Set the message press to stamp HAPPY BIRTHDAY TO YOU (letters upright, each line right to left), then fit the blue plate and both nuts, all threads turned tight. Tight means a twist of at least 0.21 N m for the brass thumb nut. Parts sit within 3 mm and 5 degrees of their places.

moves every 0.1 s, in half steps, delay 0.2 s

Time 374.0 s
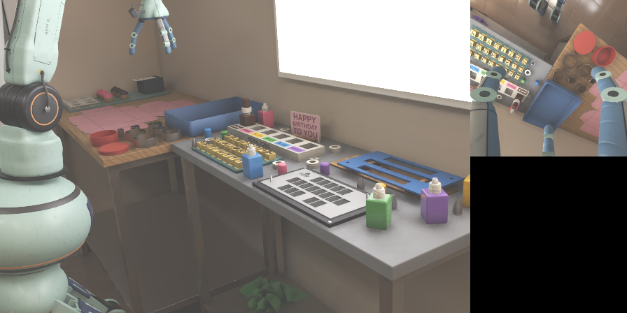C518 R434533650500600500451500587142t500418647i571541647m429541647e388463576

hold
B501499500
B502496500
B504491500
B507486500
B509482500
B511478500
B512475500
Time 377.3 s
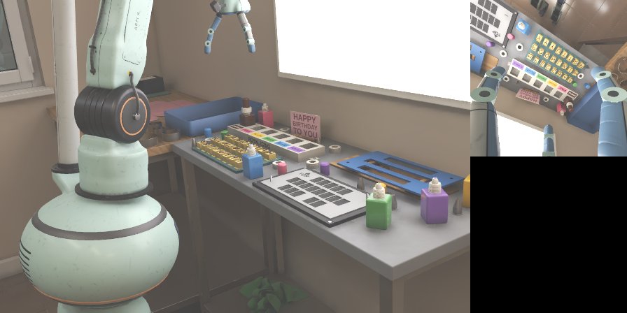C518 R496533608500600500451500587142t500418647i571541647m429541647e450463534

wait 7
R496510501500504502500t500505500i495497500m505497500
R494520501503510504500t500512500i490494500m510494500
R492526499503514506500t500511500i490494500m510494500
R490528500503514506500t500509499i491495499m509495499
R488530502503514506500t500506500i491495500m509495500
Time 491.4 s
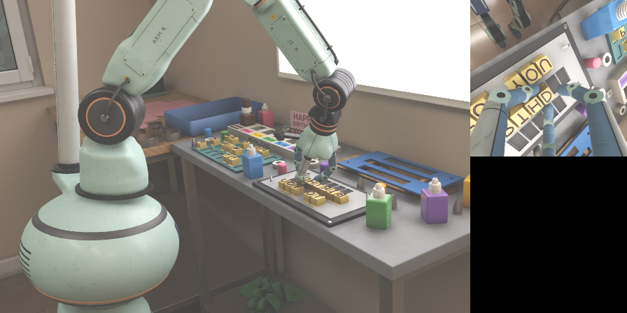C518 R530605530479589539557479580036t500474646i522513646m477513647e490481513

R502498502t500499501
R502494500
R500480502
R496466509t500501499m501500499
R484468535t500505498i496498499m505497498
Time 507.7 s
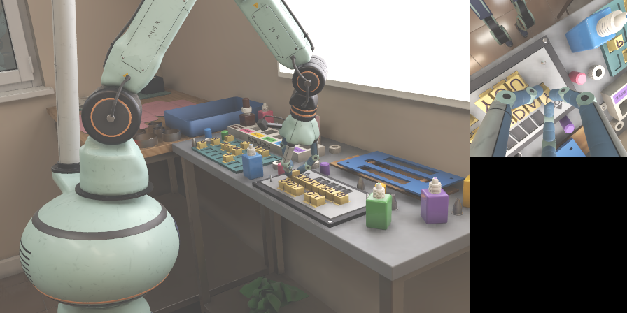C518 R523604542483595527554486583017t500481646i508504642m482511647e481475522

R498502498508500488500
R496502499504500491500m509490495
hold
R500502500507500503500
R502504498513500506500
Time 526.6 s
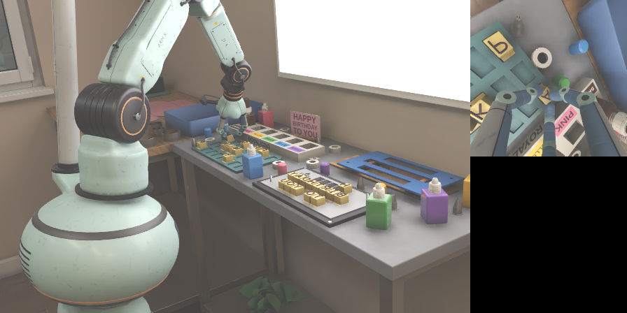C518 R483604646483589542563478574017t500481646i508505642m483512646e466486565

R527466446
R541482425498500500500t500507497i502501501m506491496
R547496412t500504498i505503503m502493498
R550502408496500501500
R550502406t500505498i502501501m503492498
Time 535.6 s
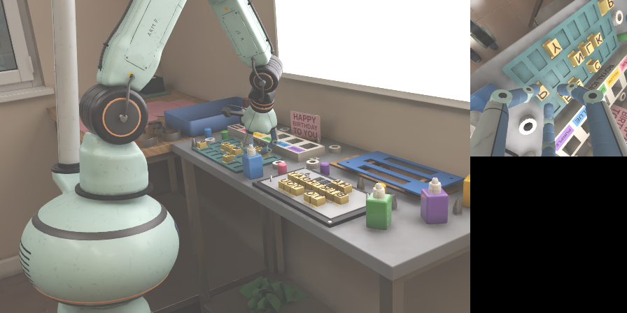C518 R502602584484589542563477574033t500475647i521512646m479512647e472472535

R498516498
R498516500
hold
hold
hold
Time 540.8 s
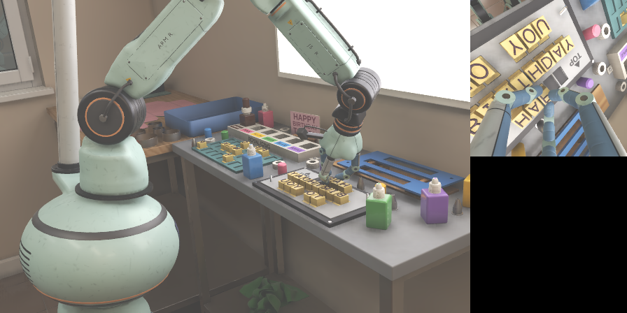C518 R544605527482587545563475574016t500480646i507504642m483511646e496487509

hold
hold
Rt500505498m504494498
Rt500499500m501500500
Rt500498500i502501500m498501500
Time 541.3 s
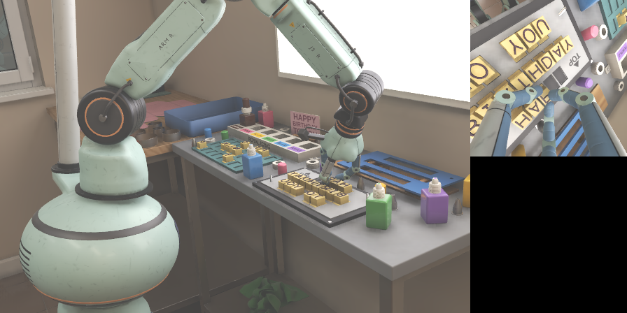C518 R544605527481587546563475573016t500480646i507504642m483511646e496487509

Rt500496500i504502501m497502500
Rt500494500i509505502m495502500
Ri511506503m495501500
Ri510506503m497500500
Rt500497501i507504503m499500500
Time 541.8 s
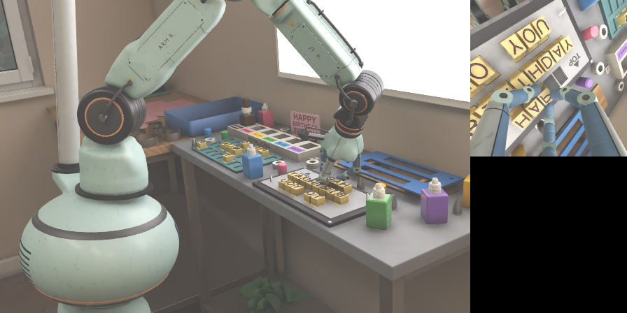C518 R544605527481587546563475573027t500476646i513507643m479513647e496487509

Rt500497501i504503502
Rt500496501
Ri502501500
R500500500t500496502
R502500500
R502498500t500496502
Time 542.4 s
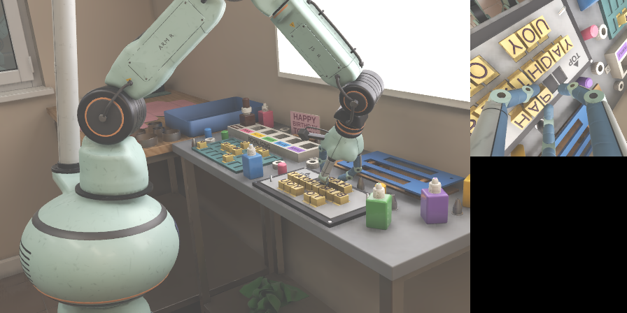C518 R544605527481587546563475573036t500475646i523513646m477513647e496487509

R500490500t500496501
R498474502
R487464519t500504499i498499500m503498499
R469468544t500509497i494497498m507496497
R453476567498498498500t500504499i498499500m501499500
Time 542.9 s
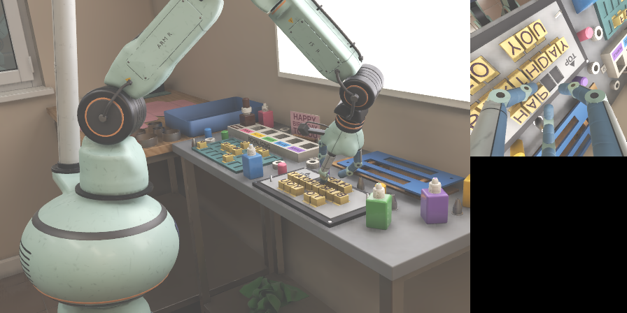C518 R543600529481587546563475573038t500472647i523513646m477513647e493484510

R444484581t500503499i497499499m503498499
R440490586498498500500t500498501i502501501m498501501
R440492586498498500500m498501501
R440490586
R441490588500498498500
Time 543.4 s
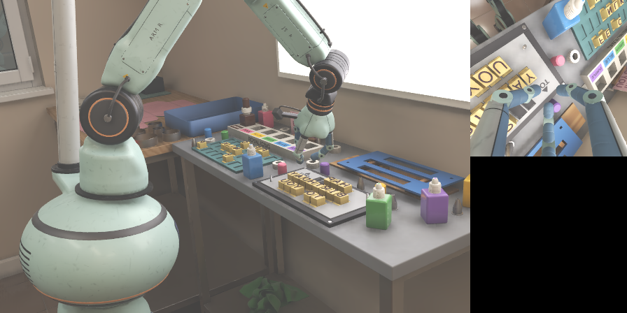C518 R529596550481588543562476575031t500476646i521512646m480511646e482476520

R440490586498496498500
R440490586
R442492584500498500500
R438494584500498500500
R436496583498498500500
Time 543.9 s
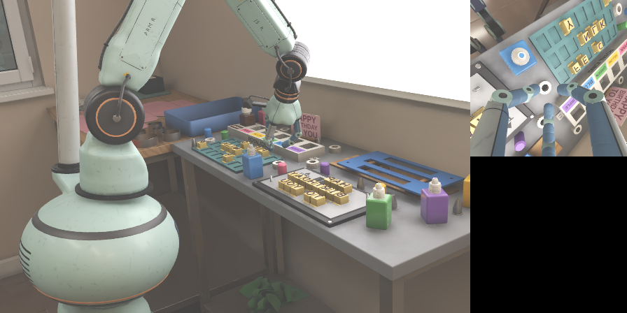C518 R513594574482589541560477577033t500476647i521512646m479512646e472471529

R435500581
R433504579500498500500
R431508578500498500500
R429510578500498498500
R429510578498498498500
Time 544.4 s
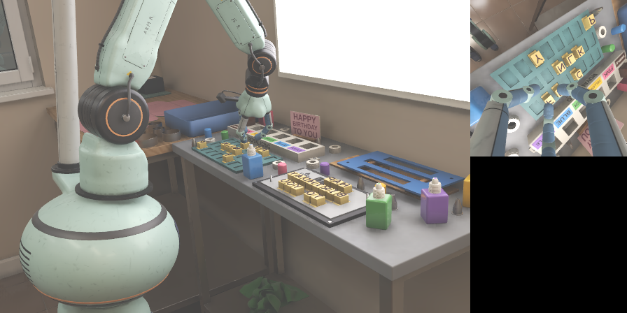C518 R495594596481590539558478578033t500476647i521512646m479512646e465469537

R428508576
R428508576500498500500
R430510576500496500500
R429510578
R430510574498498500500
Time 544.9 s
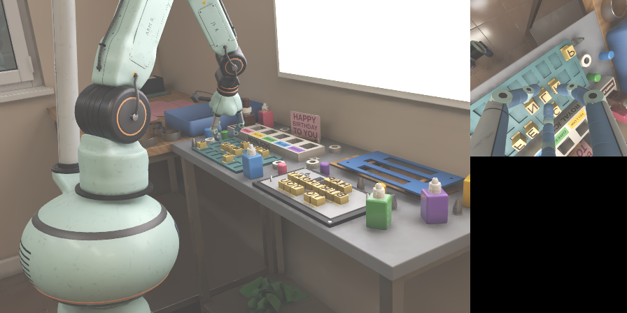C518 R476597618482591537556479580033t500476647i521512646m479512646e460472548

R437508566
R451514554500498500500
R471522532
R488520514
R497510505
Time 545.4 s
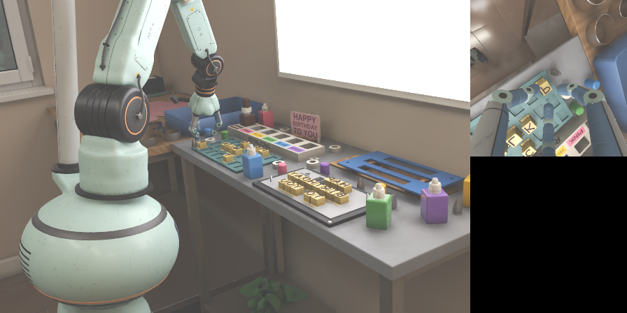C518 R461601634482592535555480581033t500476647i521512646m479512646e456476558

R500502500
hold
hold
hold
R500508500
R500516502
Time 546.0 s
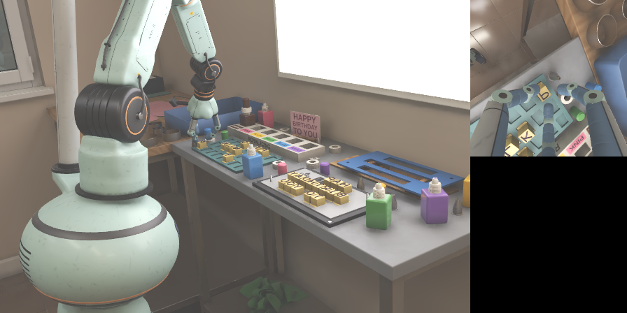C518 R461602634481591536555479581033t500476647i521512646m479512646e456477560

R500518502498500498500
R500516502
hold
R500502500
hold
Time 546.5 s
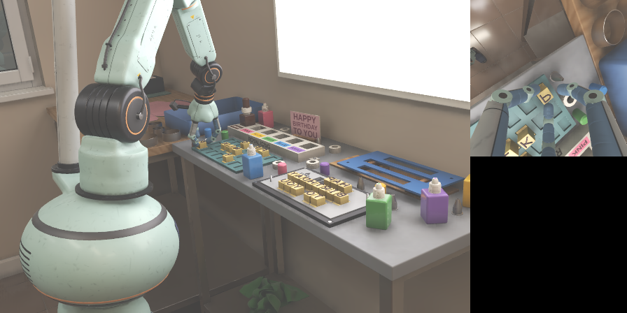C518 R461606635482592535555480581033t500476647i521512646m479512646e457479562

Rt500505500i496498500m504498500
hold
Rt500505500m504498500
Rt500500499i496498500m500500499
Rt500503498i497498499m504497498
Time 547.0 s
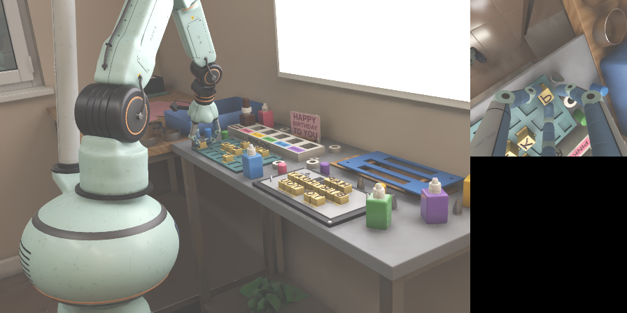C518 R461606634482592535555480581026t500479647i518510646m481511647e457479562

Rt500507497i494496497m508494496
Rt500510497i492495495m512493495
Rt500509497m511493495
R500490500i496498498m510492495
R502474502m509491495
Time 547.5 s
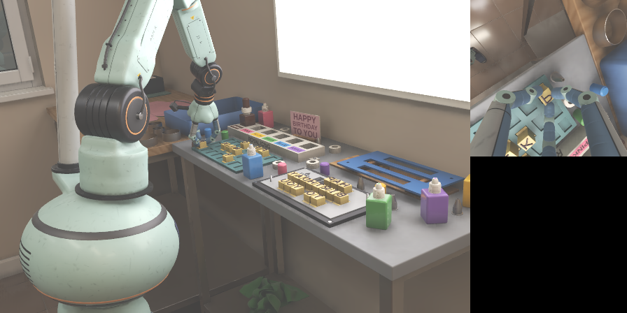C518 R461606634482592535555480581017t500481646i510505642m483512646e457479562

R509460492
R522454476
R541464456m507489495
R560484436498500500500
R570498426496500501500
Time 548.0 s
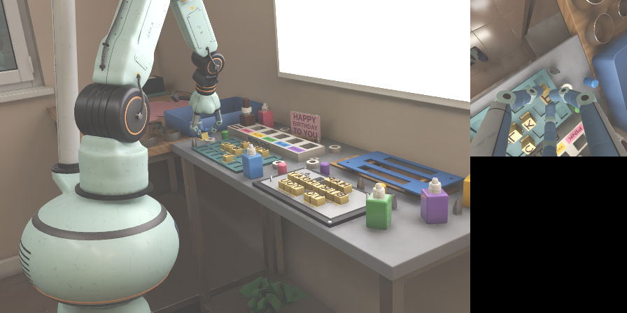C518 R466597629482592535555480581016t500481646i508505642m484513646e456473554

R574502424
R574500424
R574502424496500501500
R574502424m506488495
R574502424
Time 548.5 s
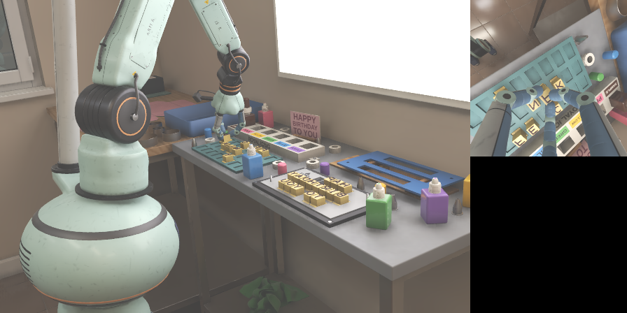C518 R485596608481592533555482581016t500481646i508505642m484512646e463471544

R573500422496500499500
R571500422
R569502421496500501500
R567502419496502501500
R564500417
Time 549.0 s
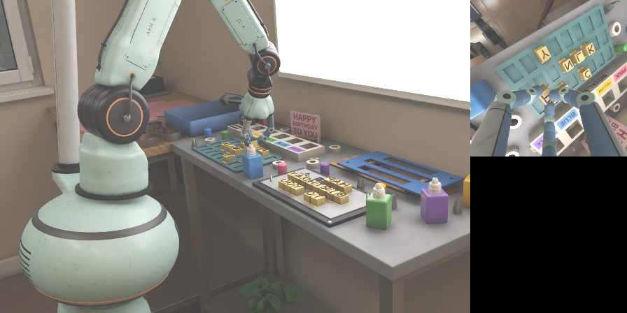C518 R504596587481593532555484582016t500481646i508505642m484511646e469471536

R562500414496500499500
R562502414
R562502414
R560500416496500501500
R560500414
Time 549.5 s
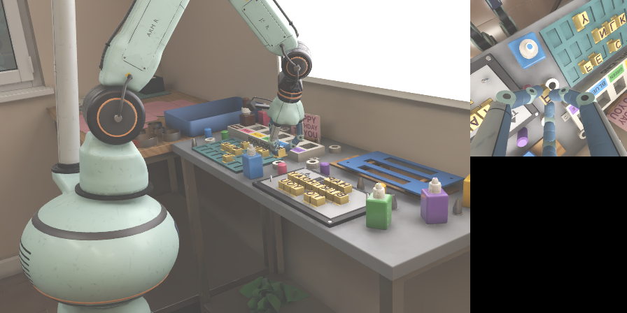C518 R521597563481593530556485582016t500481646i508505642m484511646e477473528

R560502414496500499500
R562502414m506488495
R553504423
R544510437498500500500
R529520458
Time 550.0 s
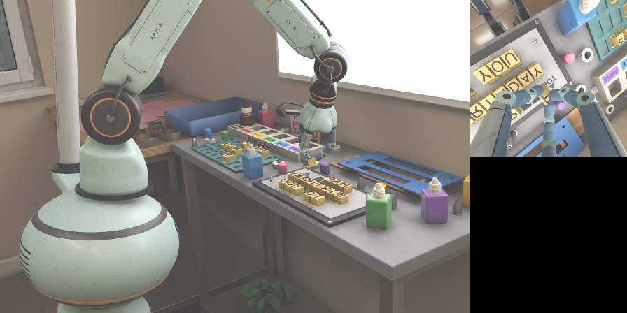C518 R537597540481594528556487582016t500481646i508505642m483511646e485478520

R515530481
R505526495
R500514500
hold
R500500500
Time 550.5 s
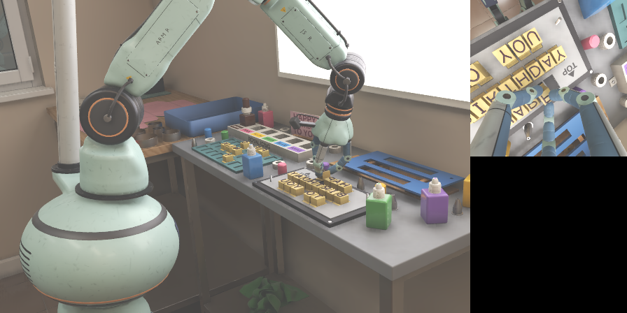C518 R541602534480594527556488582017t500481646i508505642m483511646e491482518

R500498500498500500500
R500500500
hold
R500502500
R500508498498500502500
R500510500
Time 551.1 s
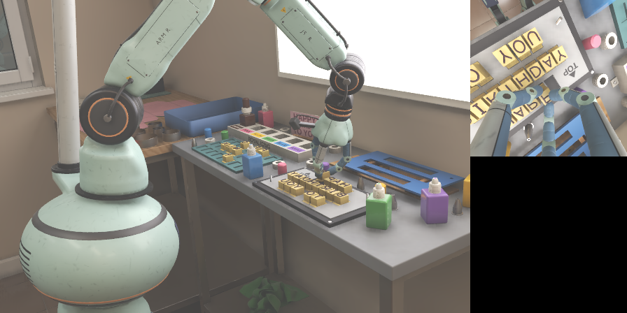C518 R541603534480594527556489582017t500481646i508505642m483511646e491482518

R502506502
R502500500501500496500
R498500498506498489500
R496500499506498489500
R496502501
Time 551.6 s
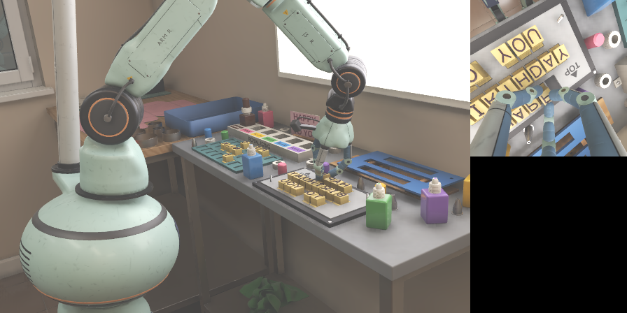C518 R541604534481595527555488582017t500480647i508505642m483511646e491482518

R498502500504500501500
R502502498511500504500
R503504495516500507500
R503506493516500509500
R503504493512500508500
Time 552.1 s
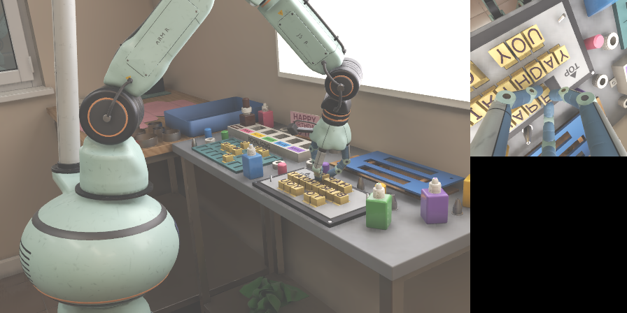C518 R540604533483593533555481582017t500480647i508505642m482510646e492483516

hold
Rt501509496m506489496
hold
hold
Rt500505498m504494498
